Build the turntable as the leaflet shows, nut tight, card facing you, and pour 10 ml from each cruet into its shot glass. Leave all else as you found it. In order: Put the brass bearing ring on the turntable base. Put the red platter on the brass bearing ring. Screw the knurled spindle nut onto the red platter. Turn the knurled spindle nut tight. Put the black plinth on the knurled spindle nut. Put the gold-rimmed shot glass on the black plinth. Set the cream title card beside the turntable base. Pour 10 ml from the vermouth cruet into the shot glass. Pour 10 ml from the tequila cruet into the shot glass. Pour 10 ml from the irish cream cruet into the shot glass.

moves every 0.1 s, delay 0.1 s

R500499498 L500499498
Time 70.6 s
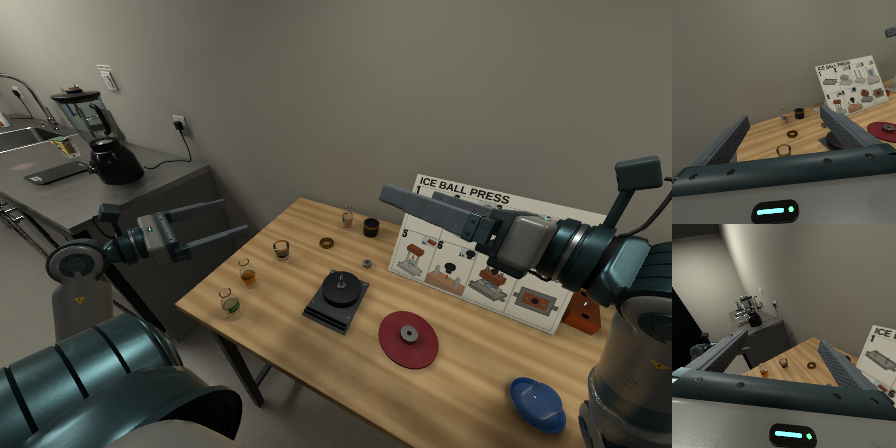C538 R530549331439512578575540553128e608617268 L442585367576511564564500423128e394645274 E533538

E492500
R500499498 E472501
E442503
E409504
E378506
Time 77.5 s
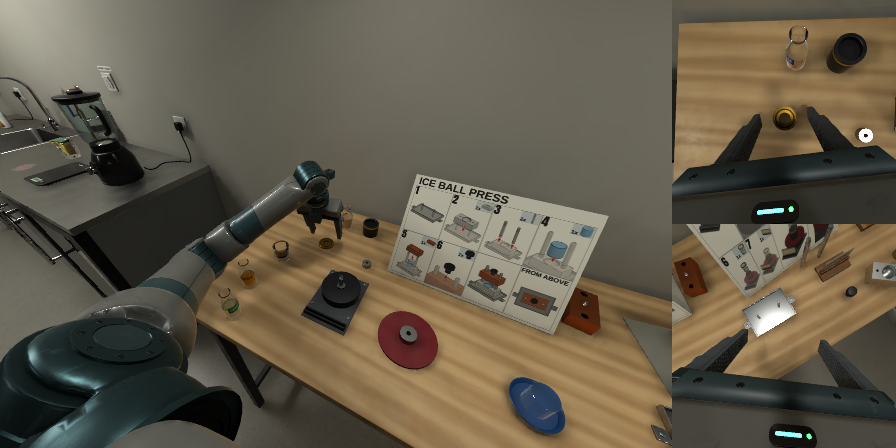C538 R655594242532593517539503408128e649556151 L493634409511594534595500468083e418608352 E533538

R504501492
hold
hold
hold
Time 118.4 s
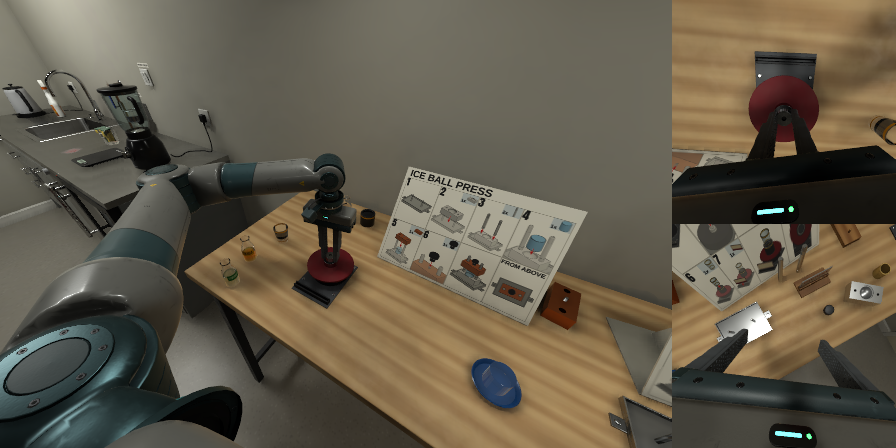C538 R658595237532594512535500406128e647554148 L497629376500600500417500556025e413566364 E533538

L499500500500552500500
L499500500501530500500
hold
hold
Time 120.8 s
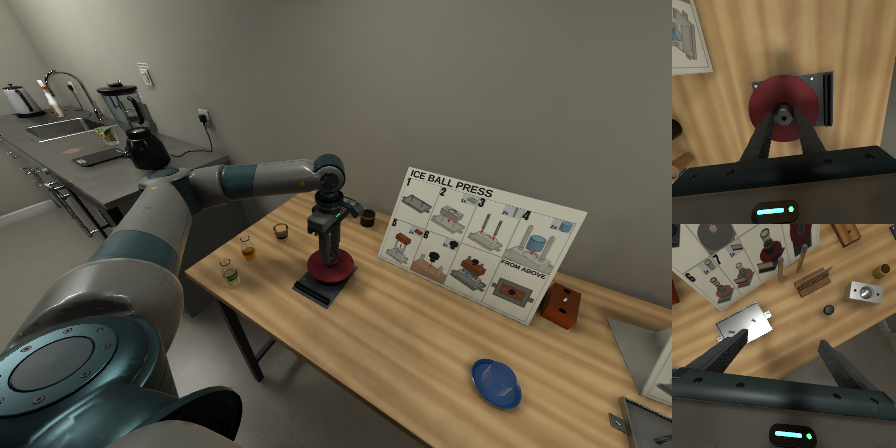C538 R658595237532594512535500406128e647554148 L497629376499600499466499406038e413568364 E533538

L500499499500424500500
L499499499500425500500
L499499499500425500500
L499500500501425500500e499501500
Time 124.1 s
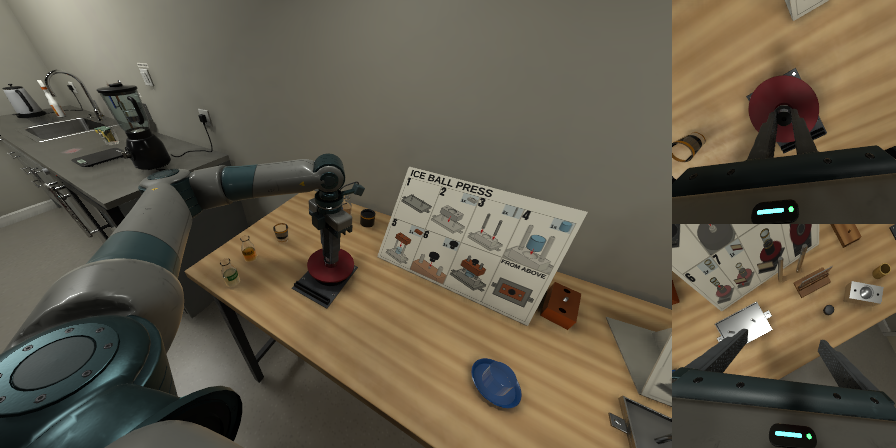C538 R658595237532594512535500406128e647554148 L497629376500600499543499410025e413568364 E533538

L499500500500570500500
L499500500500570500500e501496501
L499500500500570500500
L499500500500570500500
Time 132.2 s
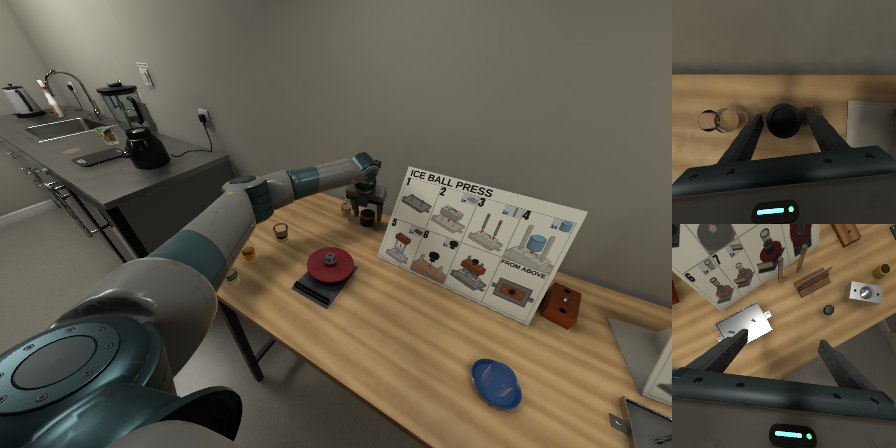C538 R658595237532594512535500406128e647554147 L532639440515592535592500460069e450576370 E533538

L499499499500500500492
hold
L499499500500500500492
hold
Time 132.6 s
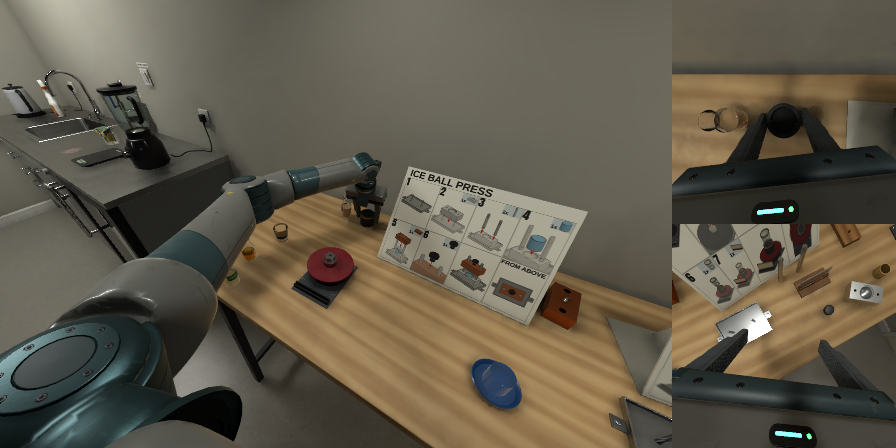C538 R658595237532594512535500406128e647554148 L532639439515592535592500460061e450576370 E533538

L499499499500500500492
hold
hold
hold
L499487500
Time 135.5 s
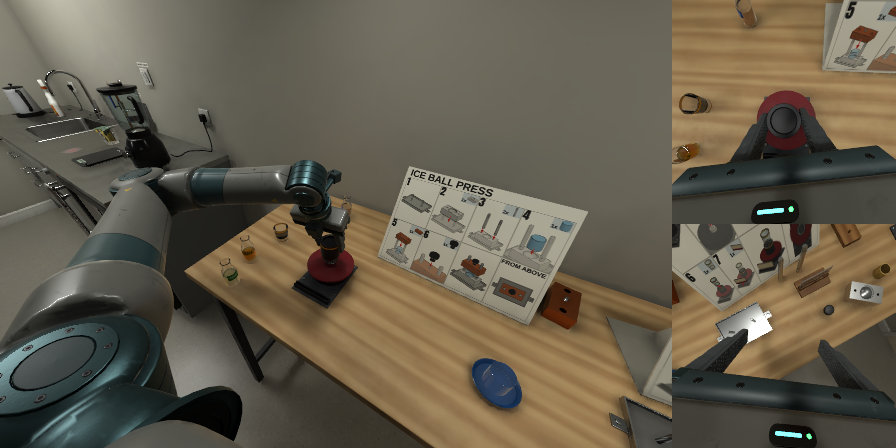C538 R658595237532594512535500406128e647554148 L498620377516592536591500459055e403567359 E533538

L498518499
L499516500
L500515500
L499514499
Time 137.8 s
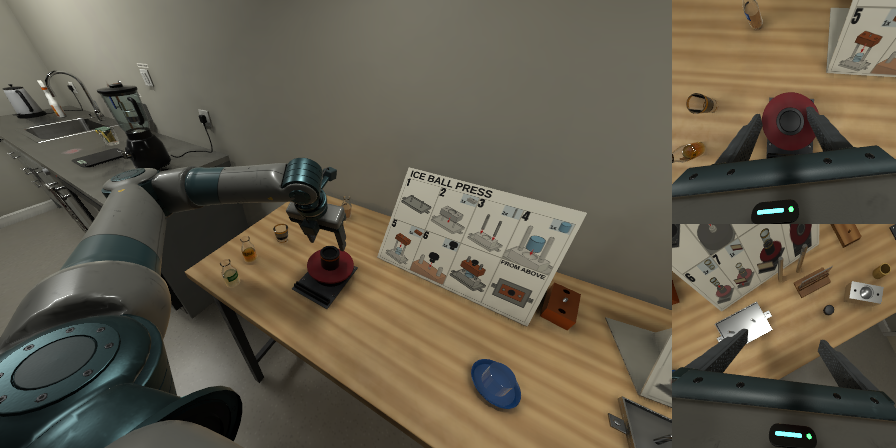C538 R658596237532594512535500406128e647554148 L494616380515592536593500463081e400565358 E533538

L435504554498478500500e468493479
L434506555499478500500e471494480
L435506555499478500497e478493484
L439505552499479501500
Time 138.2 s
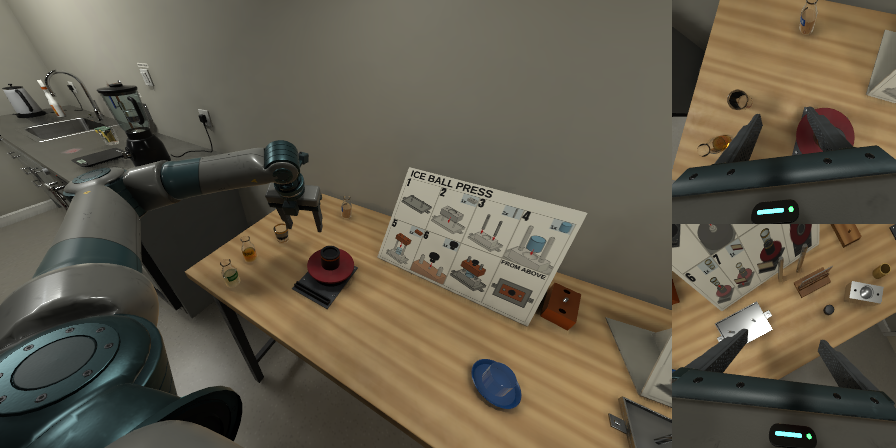C538 R658595237532594512535500406128e648554148 L473616399505593536599499488081e388562350 E533538

L445506546499481501500
L458512534500486501500
L473518521501491500500
L486516510
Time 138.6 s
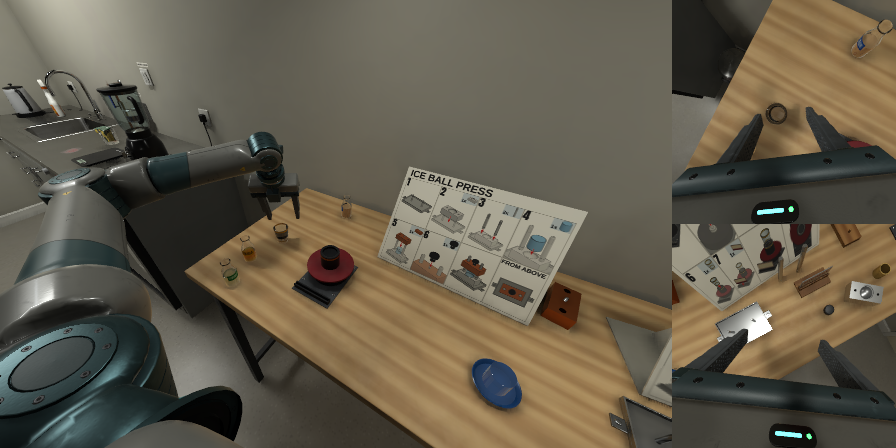C538 R658595237532594512535500406128e647554148 L458618413498594534600499507078e385561347 E533538

L494509503501498500500
hold
hold
hold
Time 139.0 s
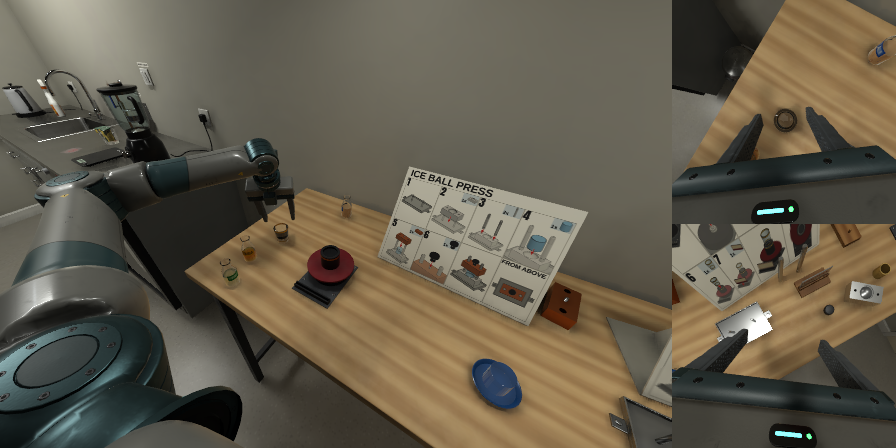C538 R658595237532594512535500406128e648554148 L454622415497594535599499511078e384562347 E533538

hold
hold
L501499499
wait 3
L500499499
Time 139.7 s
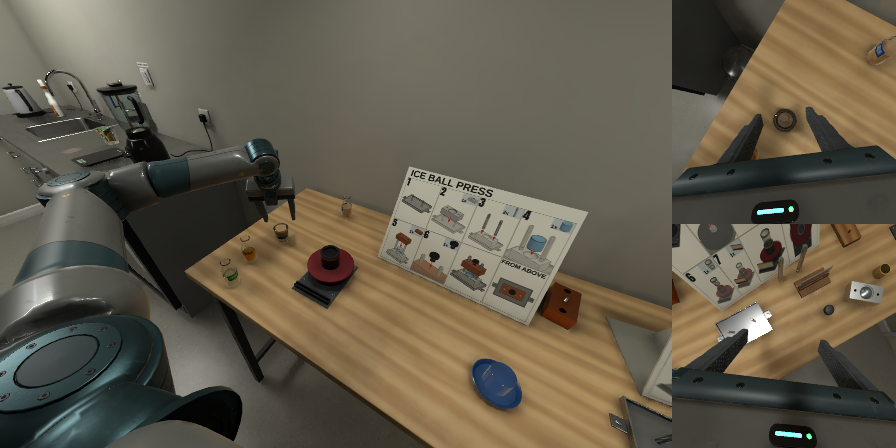C538 R658595237532594512535500406128e648554148 L455622415497594535599499510078e384562347 E533538

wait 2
L499509499
L499519500500500501500
L498529500
L498532500
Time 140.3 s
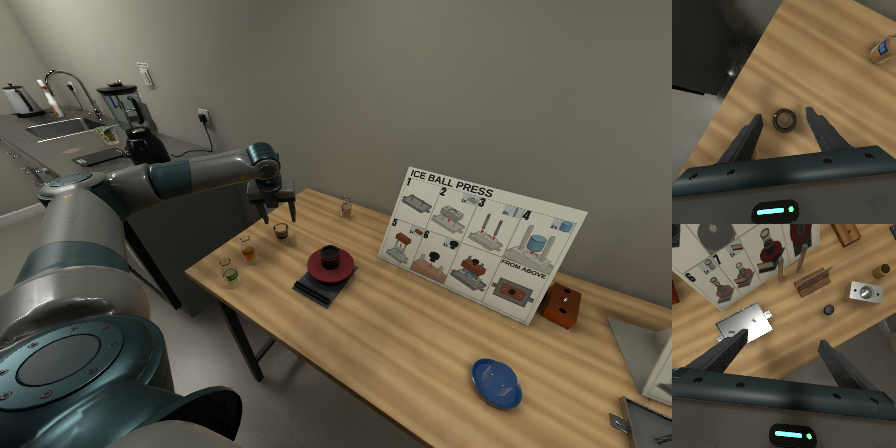C538 R658595237532594512535500406128e648554148 L455627415496594535599500510078e385563347 E533538

L498528500
L498523499
L499513499
hold
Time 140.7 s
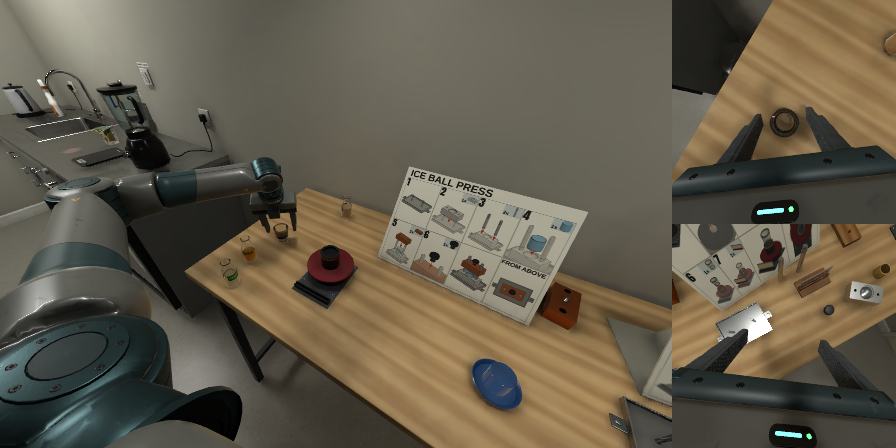C538 R658595237532594512535500406128e648554148 L454635415496594535599500511078e385565347 E533538

L500501499
hold
L499500499500500500466
L499499499
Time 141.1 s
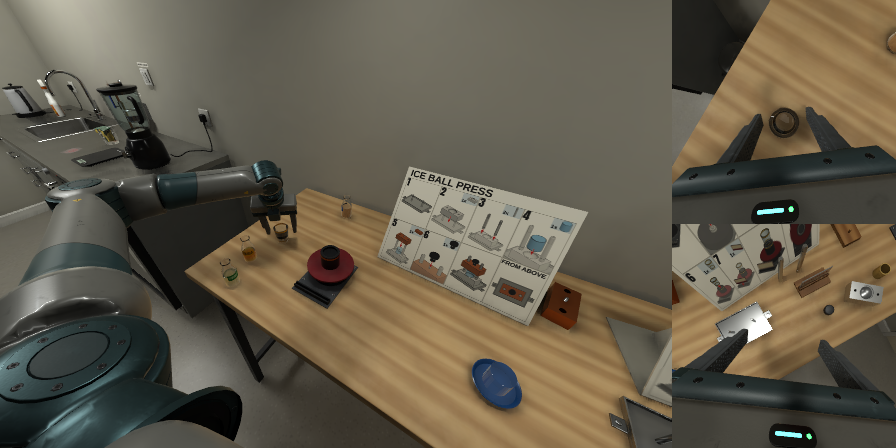C538 R658595237532594512535500406128e647554148 L454636415496594535599500510063e385566347 E533538

hold
L500499499500500500493
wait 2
L500486499500500500504
L500472499
L500451500
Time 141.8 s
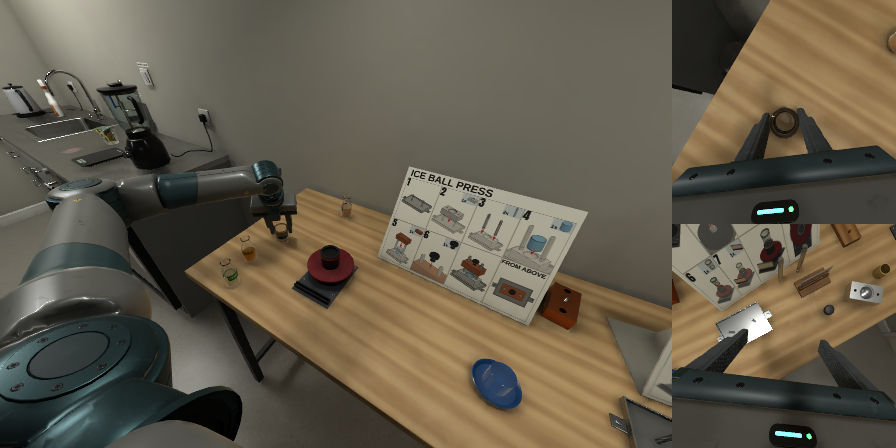C538 R658595237532594512535500406128e648554148 L454634415496594535599500510048e385565347 E533538

L501436498
L508426492500503500500
L518425483500506500500e508482508
L534437470500512500500e512483511
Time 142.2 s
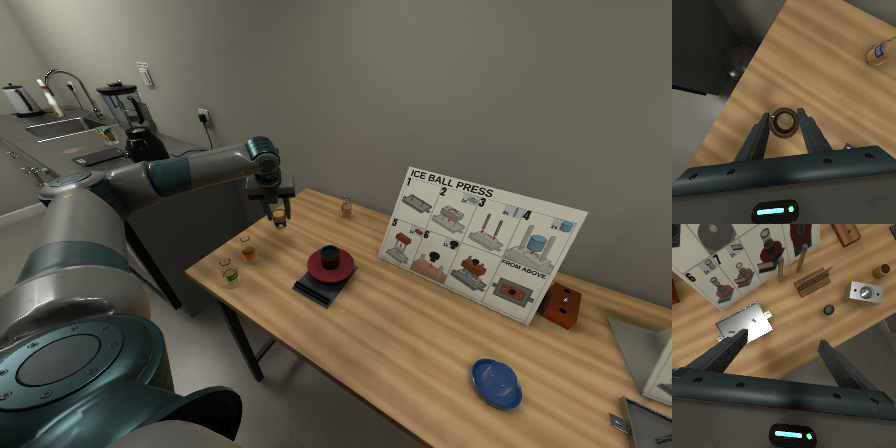C538 R658595237532594512535500406128e648554148 L456615414497594535600500509048e385560348 E533538

L548453458500516500500e518489514
L560473449500520500500e524495518
L566487444500522500500e528500520
L569496441499524500500e534501523
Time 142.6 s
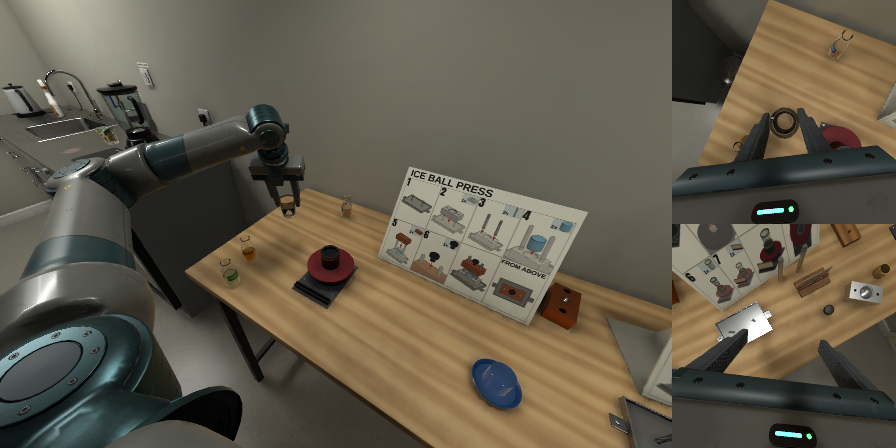C538 R658595237532594512535500406128e648554148 L468601404502593536600500495048e389557351 E533538

L567501441499523500500e539503524
L561511446499521500500e537505522
L552521454499518500500
L535530468499513499500
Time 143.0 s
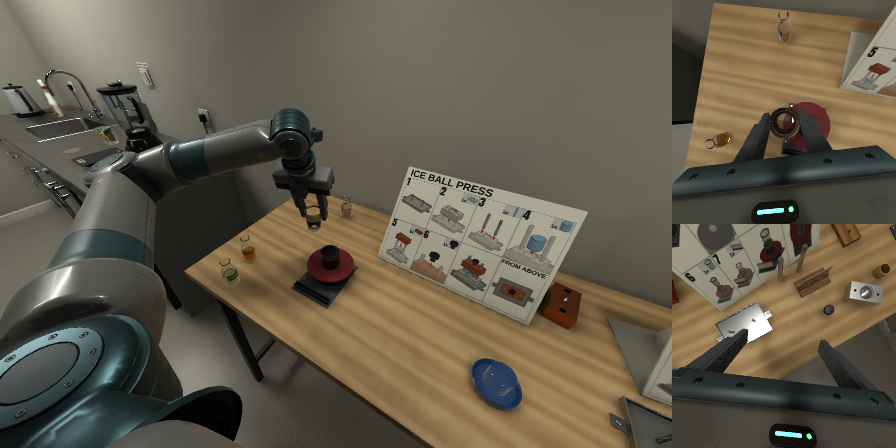C538 R658595237532594512535500406128e647554148 L491601384511593534595501468048e403558360 E533538

L519532482
L506524492
hold
hold
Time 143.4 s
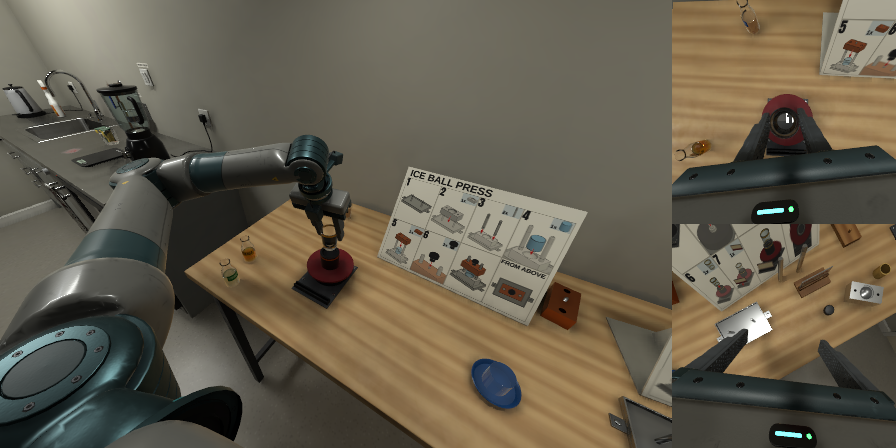C538 R658595237532594512535500406128e647554148 L498610378514594532591500459048e405563360 E533538

hold
hold
L500504500
L500509500
L500513500
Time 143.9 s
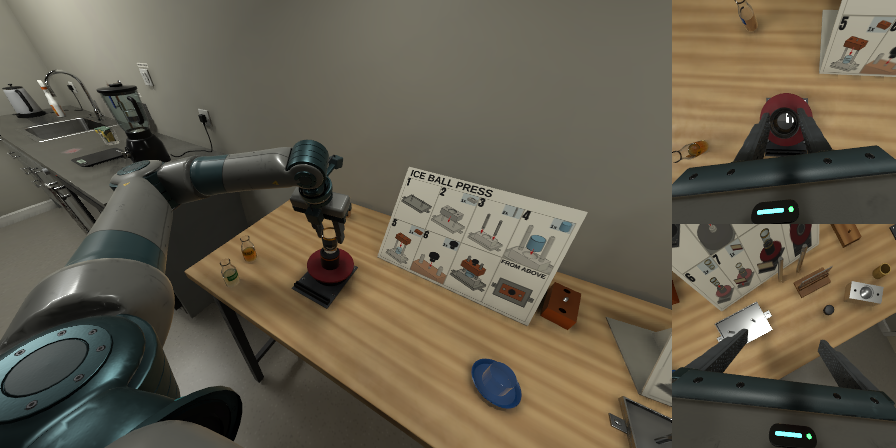C538 R658595237532594512535500406128e647554148 L498612378514594532591500459048e405563360 E533538

L499514499
hold
hold
L499501499
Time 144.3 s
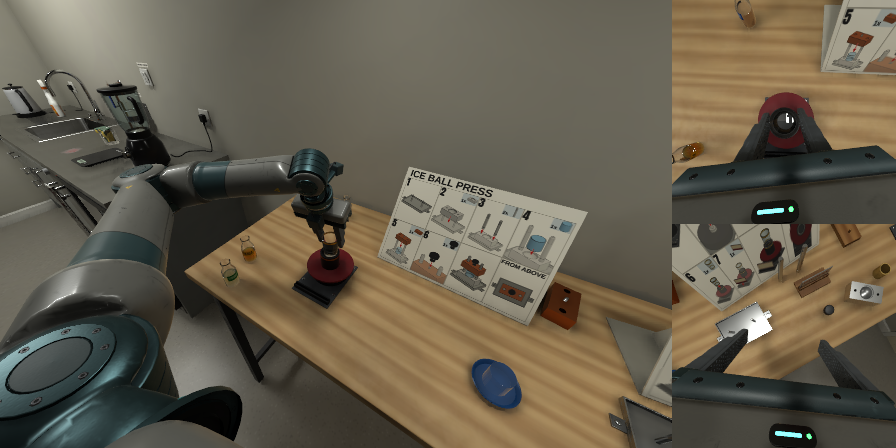C538 R658595237532594512535500406128e647554148 L498616378514594532591500459048e405565360 E533538

hold
hold
L499501499500500500528
hold
hold
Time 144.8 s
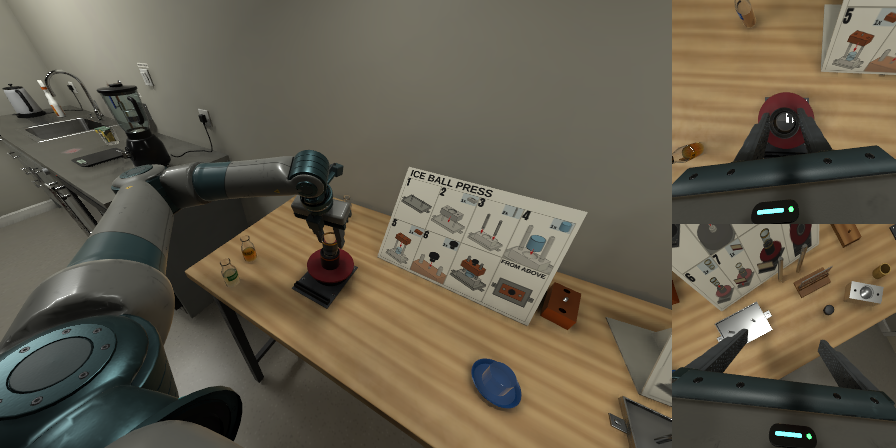C538 R658595237532594512535500406128e647554148 L498616378514594532591500459074e405565360 E533538

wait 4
L499499500
hold
L498499500
hold
hold
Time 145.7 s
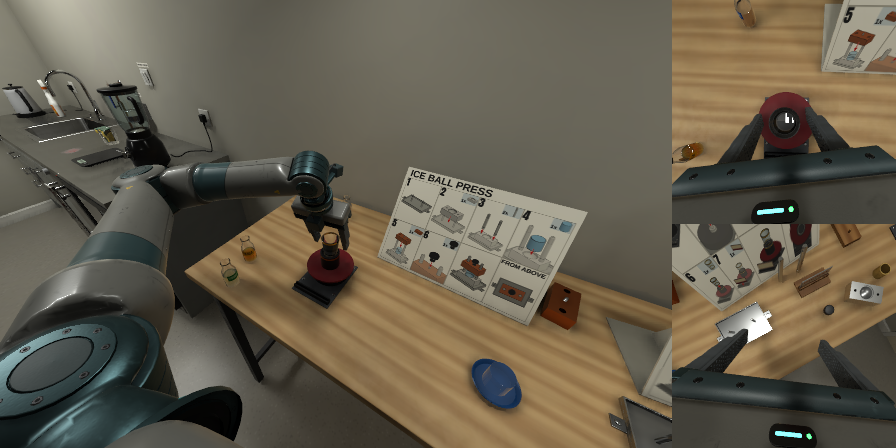C538 R658595237532594512535500406128e647554148 L498616378514594532591500459076e404565360 E533538

hold
R504501500500495500496 L499487499
R509503500500489500488 L498473499
R517507500499480500500 L490457499500498500500
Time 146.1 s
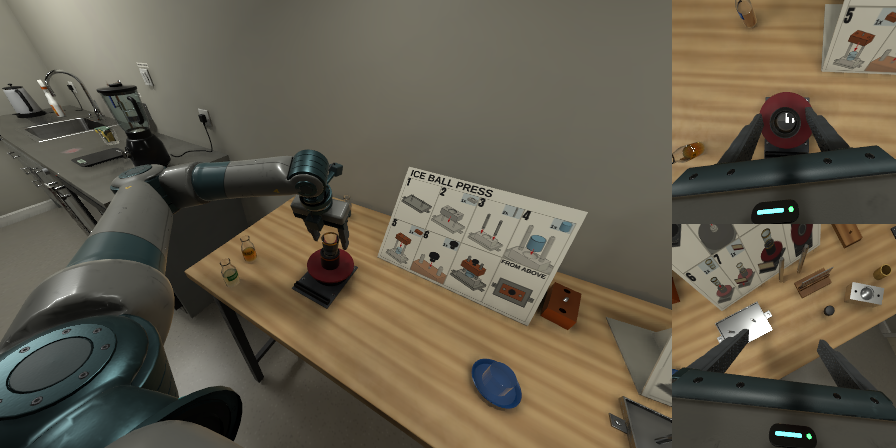C538 R659595238531594513539500408116e647553146 L498613378514594532591500459076e405564360 E533538

R522509501499474500491 L478450499500494500500
R527510501499468500500 L455458498500488500500
R529511502499465500491 L434472498500482500500
R531512502499463499500 L417484497499478501500
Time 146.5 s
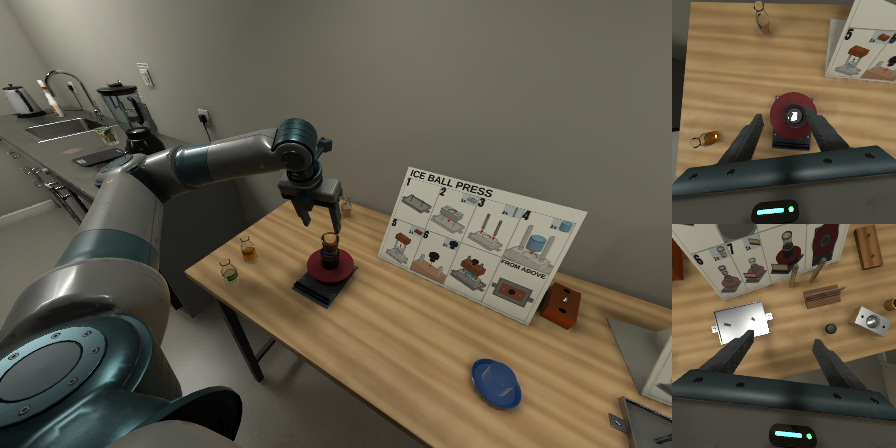C538 R667599238525595521566499425098e642549140 L487600378511593534595500469076e397558356 E533538

R531512502499462499491 L411490497499477501500
R532513502499462499500 L414492497499478501500
R532513501499462499491 L422492497499480500500
R532514501498462499500 L436493497499483500500
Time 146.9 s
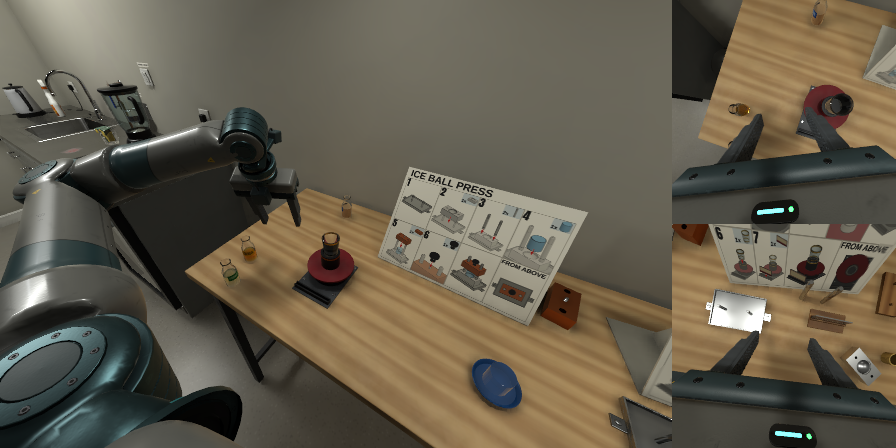C538 R678604239514595528591498459080e642548140 L460597377502594535600500493076e377555341 E533538

R532513501498461499491 L451494497499487500500
R532513500498461500500 L469497498500491501500
R532513500499462500490
R531514499499462500500
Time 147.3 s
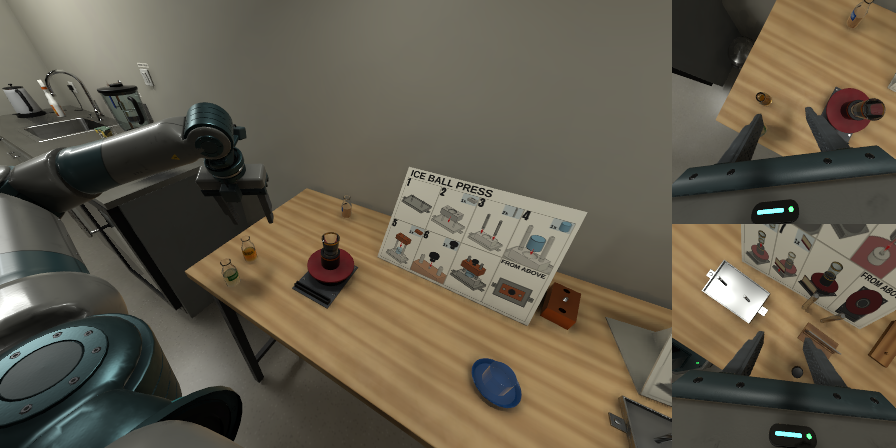C538 R689608239501595530600498501061e646554146 L447595377498594534600500505076e369554332 E533538

R531514499498462499491
R531513499498462499500
R531513499498462499491
R531513498498462499500
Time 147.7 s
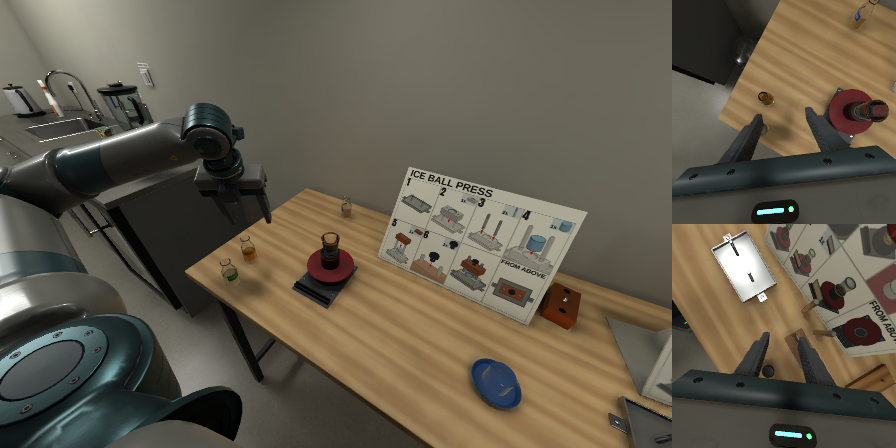C538 R699613239489596527591499543043e652563158 L447595377498594534600500506076e369554332 E533538

R531513498498462499493
R529513497498464499500
R526512498498467499500
R520515498498475499500
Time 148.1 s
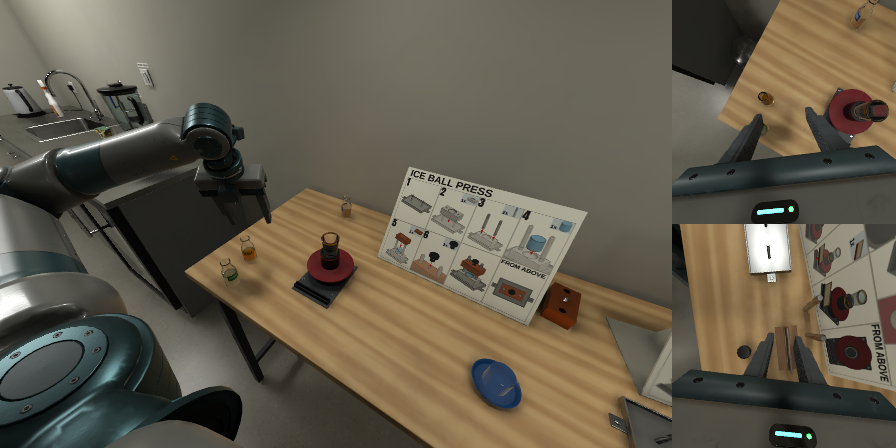C538 R709617238479596519566499575036e656569174 L447595377497594534600501506076e369554332 E533538

R513517498498483498500
R507515498
R503508498499496498497
R500502499499499499497
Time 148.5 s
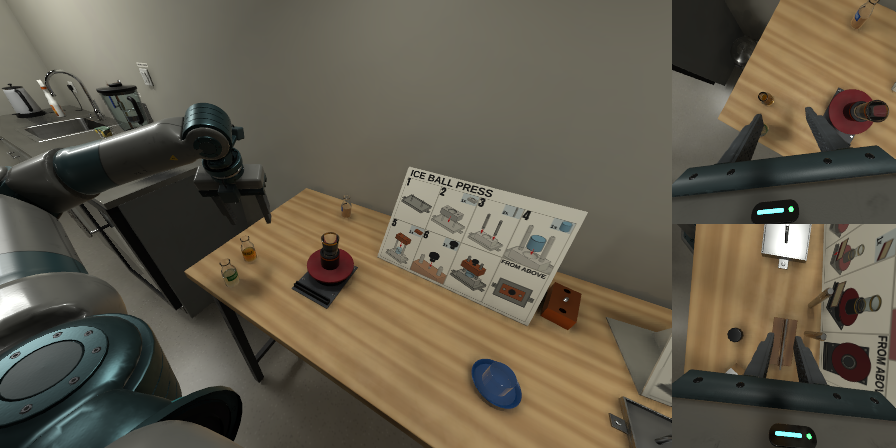C538 R712622238478596515554500584033e658571181 L447595377497594534600501506076e369554332 E533538

hold
hold
hold
hold
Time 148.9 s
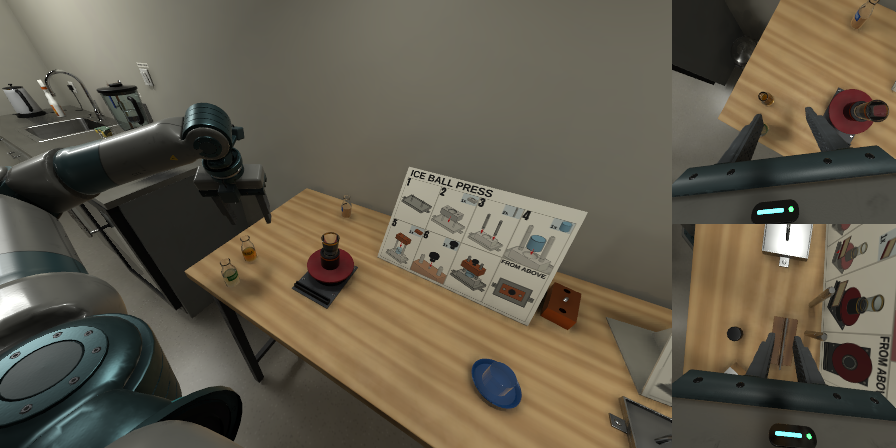C538 R712622238478597514554500584033e658571181 L447595377497594534600500506076e369554332 E533538

hold
hold
hold
R500499498
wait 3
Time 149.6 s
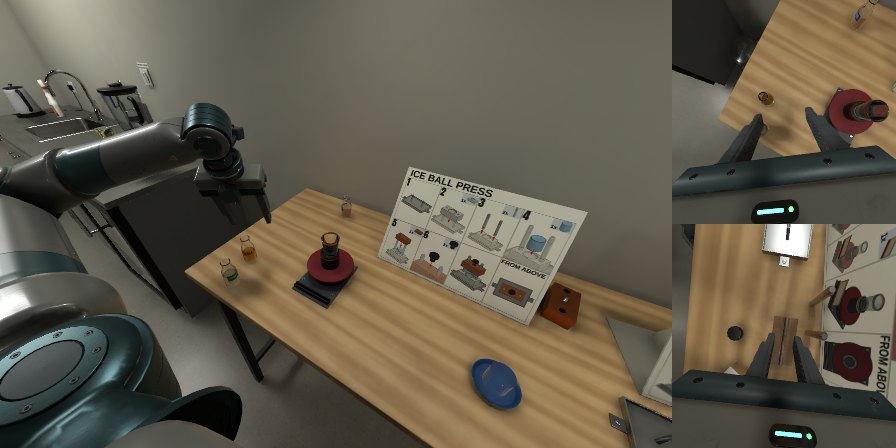C538 R713623238478597514554500584033e658571181 L447595377497594534600501506076e369554332 E533538

hold
R499507500
R500515500
R500523500
R501525500
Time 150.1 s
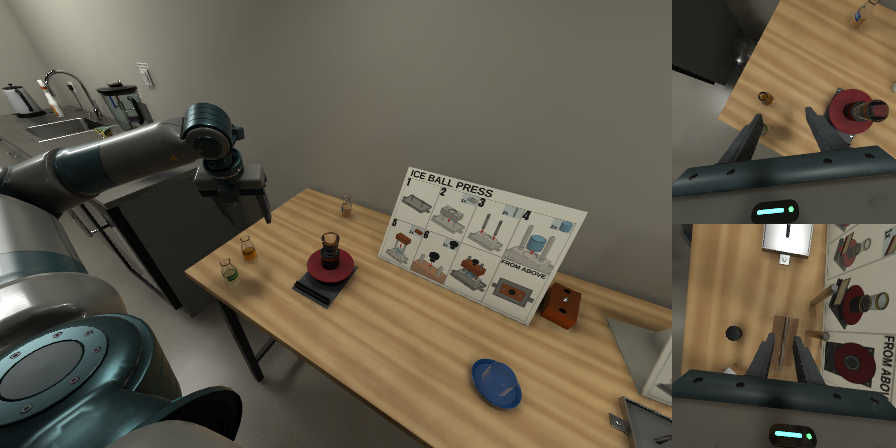C538 R713626238478597514554500584033e658572181 L447595377498594534600500506076e369554332 E533538

R500523500
R500519499
R499511499
R499505499
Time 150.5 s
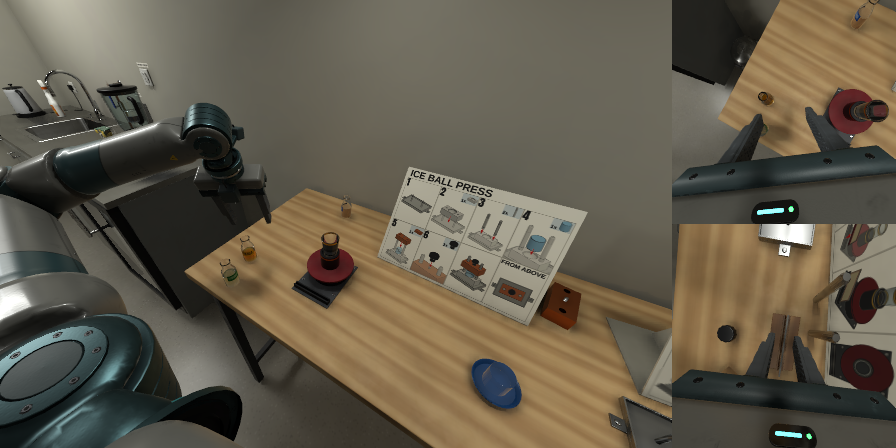C538 R713633238478597514554500584033e657574182 L447595377497594534600500506076e369554332 E533538

hold
hold
hold
R499499499501500500492
hold
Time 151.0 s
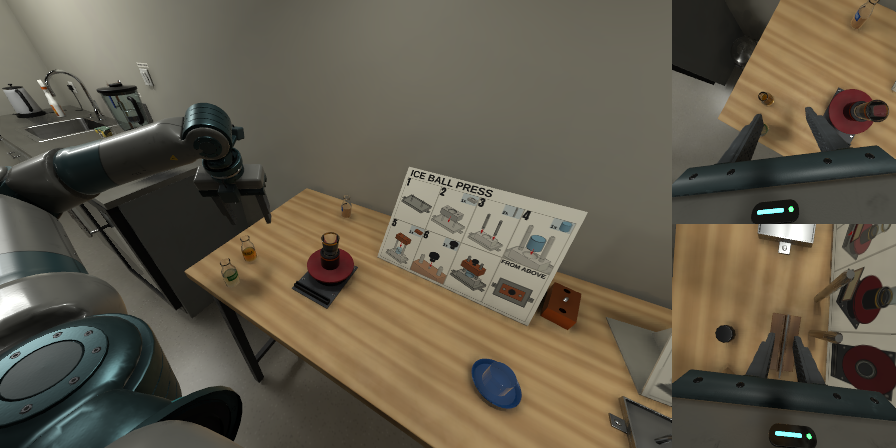C538 R713634238478597514554500584033e657575181 L447595377497594534600500506076e369554332 E533538

R499499499501500500492
hold
R499498500500500500492
hold
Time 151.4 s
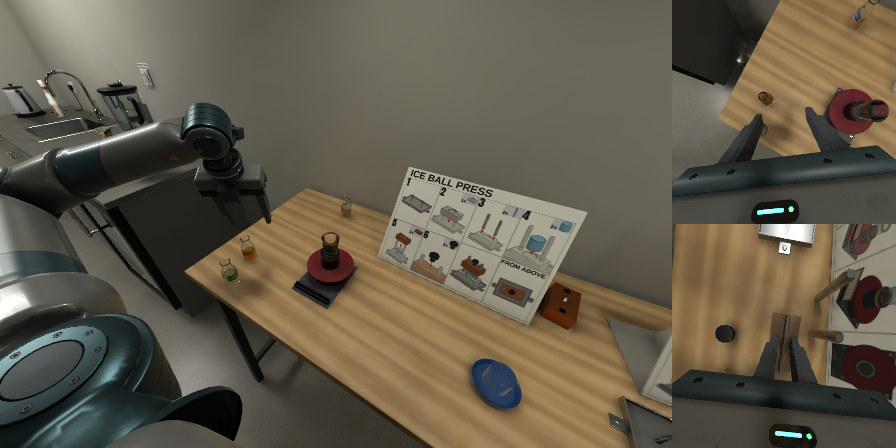C538 R713634238478596515554500584012e657575181 L447595377497594534600501506076e369554332 E533538

R499498500500500500495
R499499499
R499499499500500500497
hold
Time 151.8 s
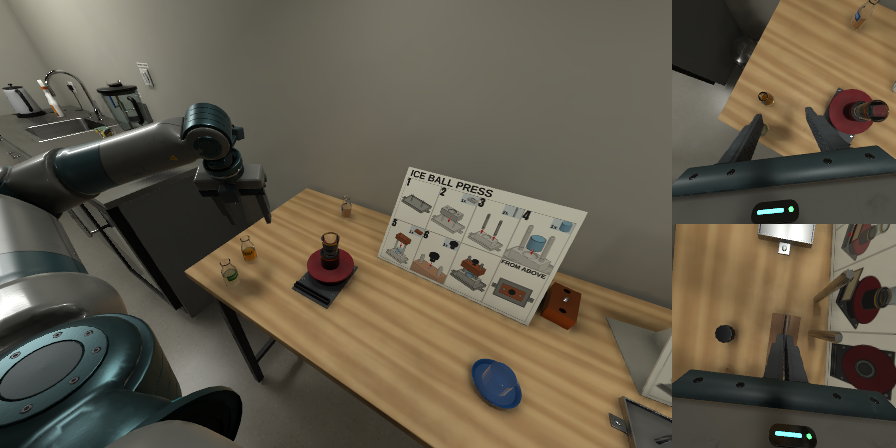C538 R713634238478596515554500584002e657575181 L447595377497594534600500506076e369554332 E533538

hold
hold
R499488499
R497475500
R489462504500501500500
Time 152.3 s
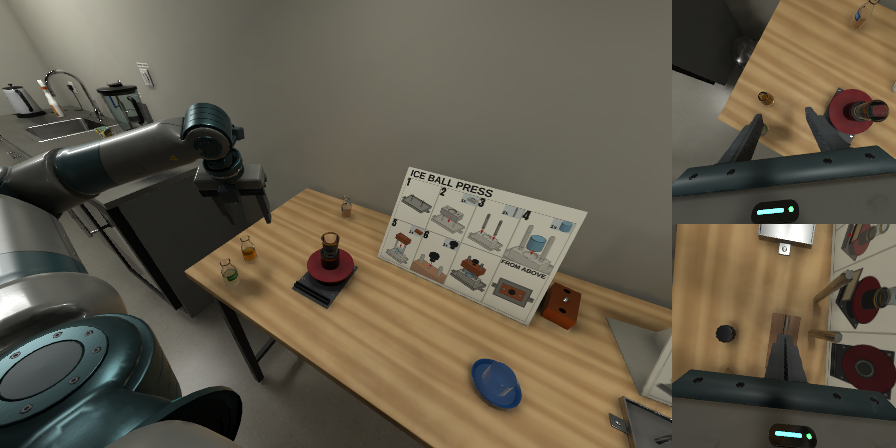C538 R713632238478596514554500584002e657574181 L447595377497594534600501506076e369554332 E533538

R477457509500502500500
R458464517500504500500e498489478
R442476524500505500500e495492471
R429486529500505501500
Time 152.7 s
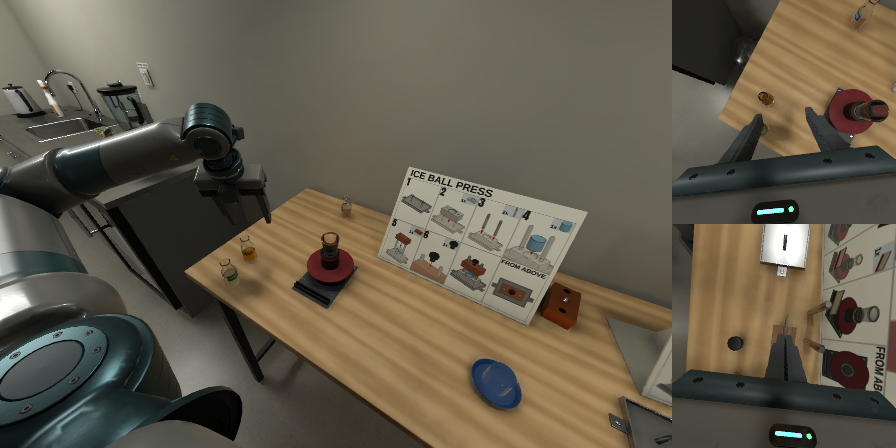C538 R703619243480597515557500582002e656570174 L447595377497594534600501506076e369554332 E533538

R424490531501505501500
R422491532501506502500
R422491532501506502500
R422491532501506502500
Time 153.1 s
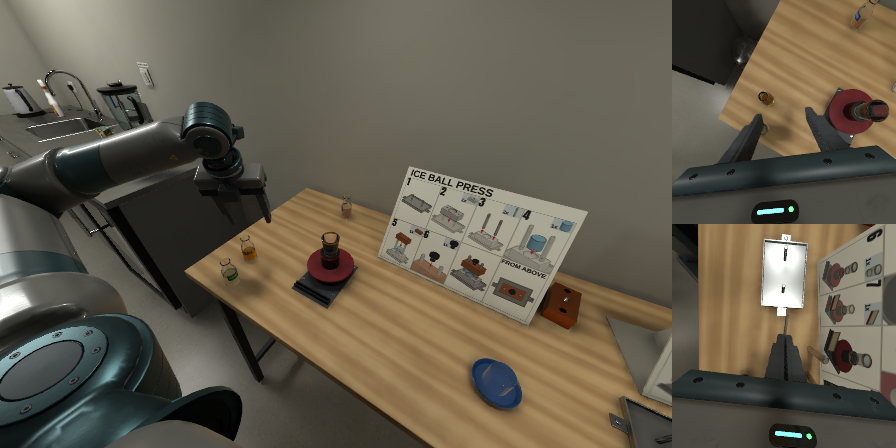C538 R682617252481597516561499579002e655569168 L447595377497594534600501506076e369554332 E533538

R422491532501506502500
R423491532501506501500
R423491533500506501500
R423491533500506501500
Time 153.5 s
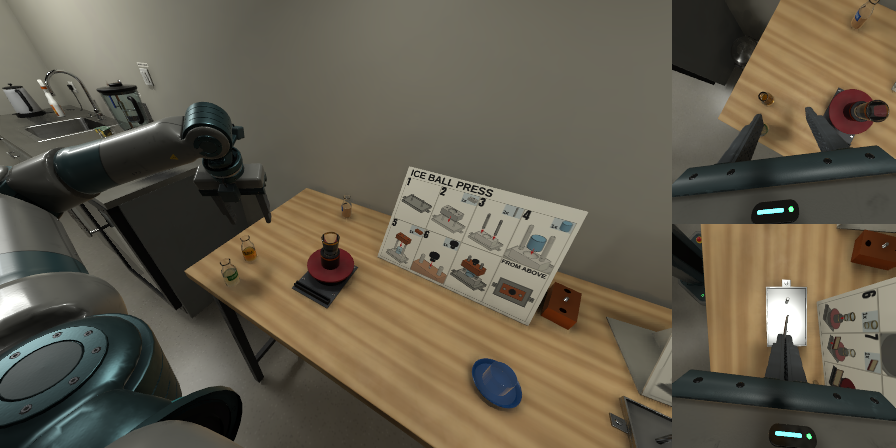C538 R655614264482597517567499574002e655570170 L447595377497594534600501506076e369554332 E533538

R423491533500506501500
R423491532501506501500
R423491532501506501500e505513552
R423491532501506501500e504512558
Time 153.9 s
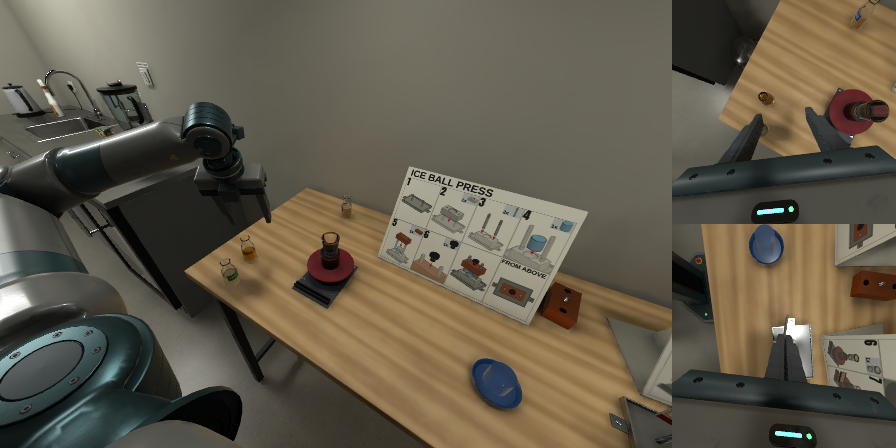C538 R630611274483597519572499569002e657575183 L447595377497594534600501506076e369554332 E533538

R423491532500505501500
R424491532500505501500
R424491532500505501500
R424491531501506501500e490502582
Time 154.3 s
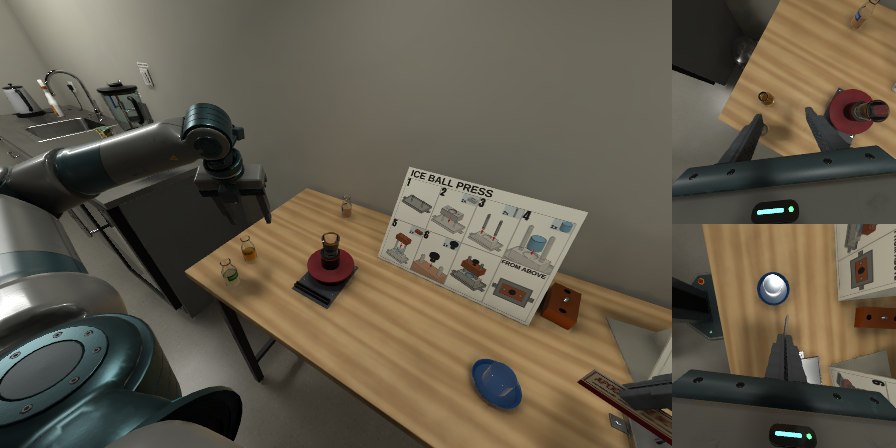C538 R609609284484597519576499565002e658578200 L447596377497594534600501506076e369554332 E533538

R425491531501506501500e488490580
R430491528501506501500e483486578
R436492525500505501500e480487573
R447493520500504501500e482486559
